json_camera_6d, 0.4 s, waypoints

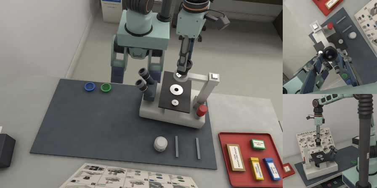R 148 -117 615, 6 60 80, -44 73 -52, 50. Base. Camera 767, 5 -56 -83
{"arm": {"position": [0.148, -0.117, 0.615], "rotation": [0.897, 0.321, -0.303, -0.438, 0.733, -0.520], "gripper": 0.050}, "base": [0.000, 0.000, 0.000]}

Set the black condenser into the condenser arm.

{"arm": {"position": [0.148, -0.112, 0.621], "rotation": [0.897, 0.321, -0.304, -0.438, 0.733, -0.520], "gripper": 0.045}, "base": [0.000, 0.000, 0.000]}
